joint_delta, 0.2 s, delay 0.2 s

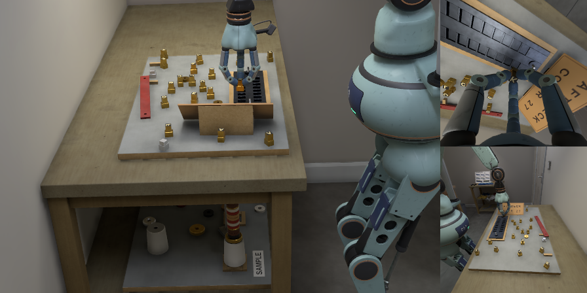R joints -9 22 124 -1 29 -77, 395 61 90, 1 0 -100, 5 100 0, 12, tips 0 -13 146, 13 7 146, -13 7 146. Torso joints 316. Base. Camera 390 1538 722, 4 -87 -49, -100 -2 -4

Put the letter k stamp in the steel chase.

R492525505497470483488t500504498i494497497m506497497 B500500500
